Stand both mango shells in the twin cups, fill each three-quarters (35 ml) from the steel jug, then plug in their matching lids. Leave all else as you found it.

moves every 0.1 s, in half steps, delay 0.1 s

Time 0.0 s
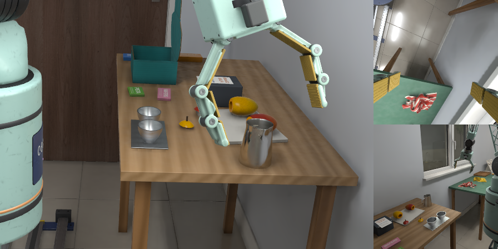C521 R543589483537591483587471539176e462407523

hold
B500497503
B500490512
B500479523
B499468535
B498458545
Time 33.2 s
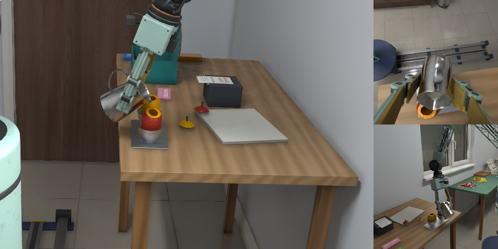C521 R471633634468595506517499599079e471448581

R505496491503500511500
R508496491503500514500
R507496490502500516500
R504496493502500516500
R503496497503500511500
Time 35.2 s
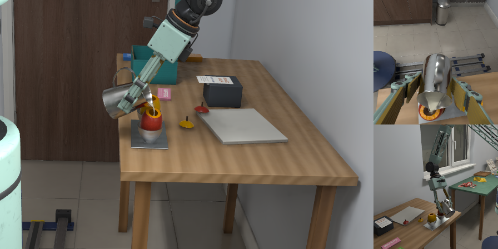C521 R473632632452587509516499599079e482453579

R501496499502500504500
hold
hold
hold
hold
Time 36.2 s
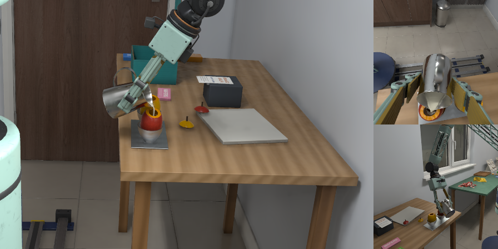C521 R473631632450586509516499599079e483454579

hold
hold
hold
hold
hold
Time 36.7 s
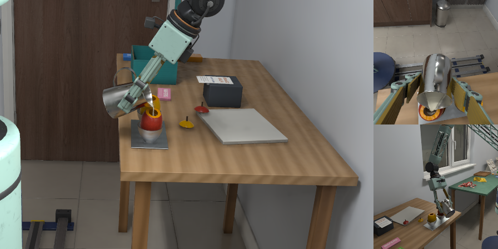C521 R473631632450586509516499599079e483454579

hold
hold
R499500499498500496500
R499502499498500490500
R499504499497500486500
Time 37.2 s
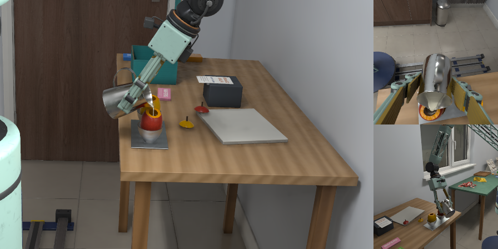C521 R473632632452587509517499599079e483454579

R499502499497500483500
R499500501498500487500
R499498501498500493500
hold
hold
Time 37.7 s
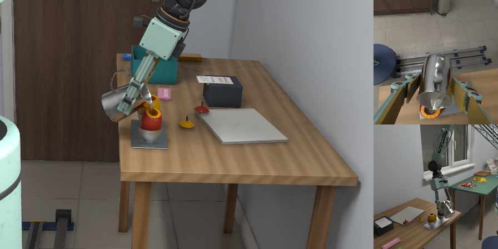C521 R472633632462592508517499599079e476450580

hold
hold
hold
hold
hold
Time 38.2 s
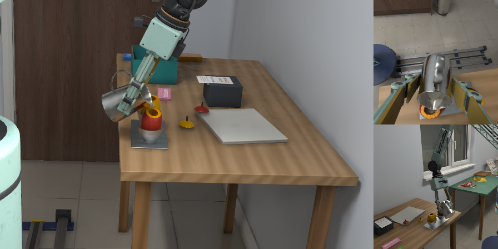C521 R472633632461592507517499599079e476450580

hold
hold
hold
hold
R499482504500500500500
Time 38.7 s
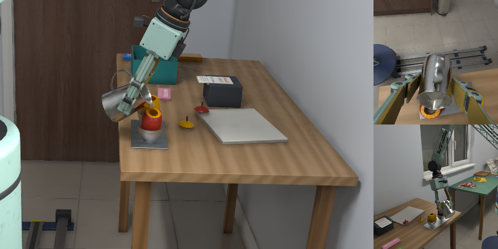C521 R472633632461592507517499599079e476450580

R499470513499500499500
R496474540498500496500
R492490570500498494500
R490506589498498496500
R490512589
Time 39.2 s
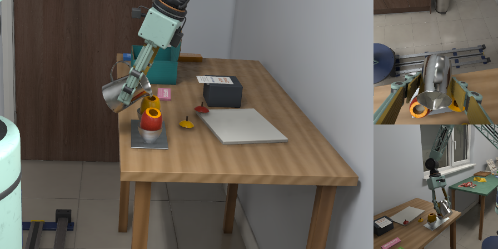C521 R471629642464593506516500599079e471449582

R491514577504502501500
R492508558507502504500
R496504543507502504500
R498502531504502504500
R501500520
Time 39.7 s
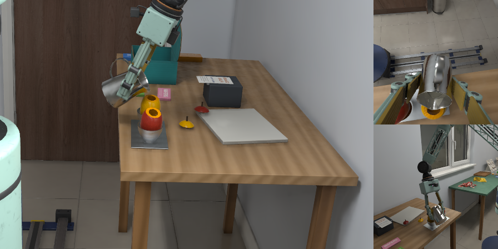C521 R469632659463593506516500599079e468458591

R500500511
hold
hold
R500496500
hold
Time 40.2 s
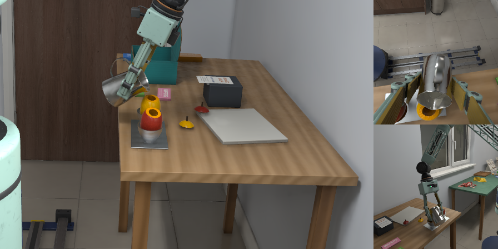C521 R469632661463593507516499599079e469459592

hold
R503498497502500504500
R505496494502500510500
R508496491503500514500
R508496491503500514500
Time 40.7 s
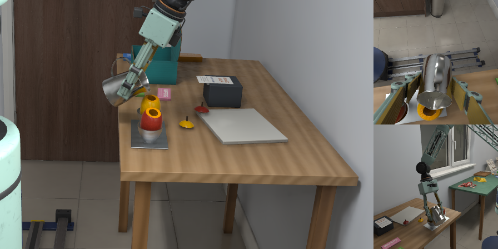C521 R469632660459591507516499599079e470460592

R504496493503500514500
R503496497502500513500
R501498499502500510500
hold
hold
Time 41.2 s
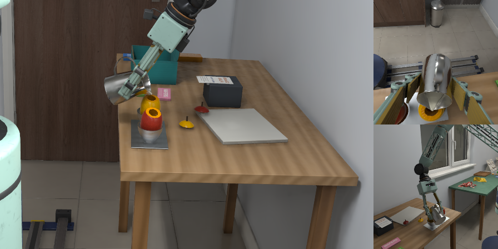C521 R470632659450586509516499599079e477463591

R501496499501500501500
hold
R501496501500500503500
hold
R500498500500500503500
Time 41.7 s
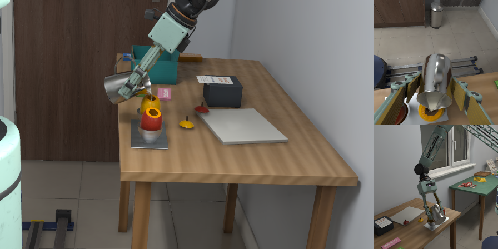C521 R470631660449586509517499599079e478464591

R501496499
hold
R501496499500500503500
R500498500
R500498500502500504500
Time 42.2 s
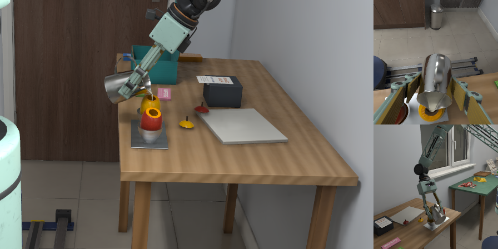C521 R470631659448585509516499599079e479464591

hold
hold
R500498500500500503500
hold
R503498500500500503500
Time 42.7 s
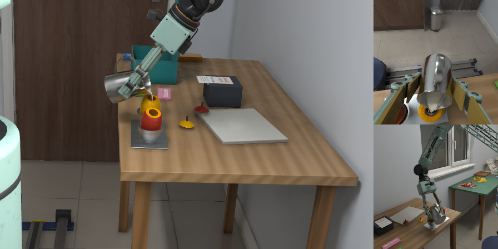C521 R470631659446584510517499599079e480465591

R501496499
hold
R500498500500500503500
R500498500
hold
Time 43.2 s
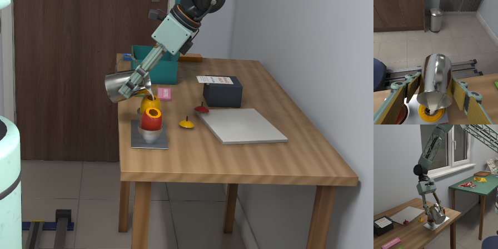C521 R471631659445583510517499599079e480466591

R500498500501500501500
R500498500
hold
hold
hold
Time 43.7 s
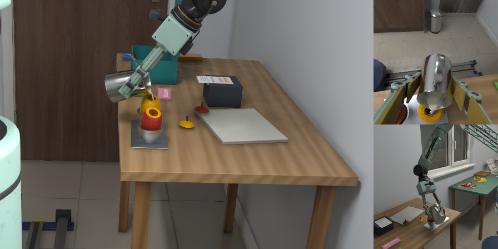C521 R471631659444582510517499599079e481466591

hold
R500498497
hold
hold
R501498501
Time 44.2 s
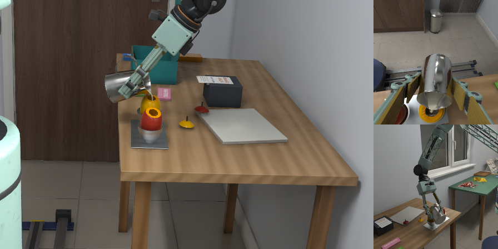C521 R471631659444582510517499599079e481466591

hold
hold
R499500499500500494500
R499502499497500489500
R497502500495500485500
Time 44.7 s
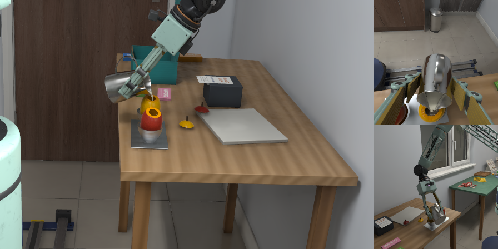C521 R471631659446584510517499599079e480465591

R499502501497500483500
R499500501498500487500
R500498500498500493500
hold
R500498500
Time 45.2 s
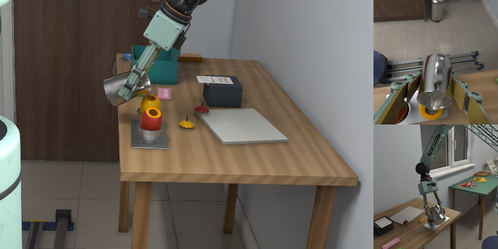C521 R470632659456589508517499599079e474461591

hold
hold
hold
hold
hold
